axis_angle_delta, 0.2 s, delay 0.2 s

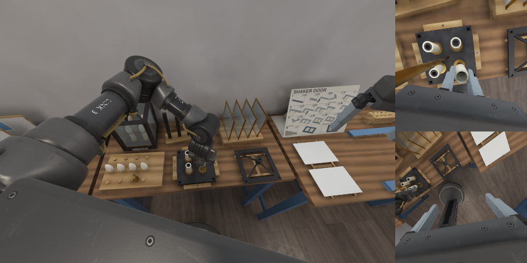R 427 -309 506, 0 0 -100, 0 -100 0, 110. L 443 72 142, 24 -1 -97, -2 -100 0, 27. Base. Head 14 52. Camera 123 18 774, 60 15 -79, 25 -97 0

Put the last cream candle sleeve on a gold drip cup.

right position: 0.0 0.0 0.0
left position: 0.0 0.1 -5.4; rotation: 0.39 0.54 0.74 0.1; gripper: 2.5
base: 0.0 0.0 0.0
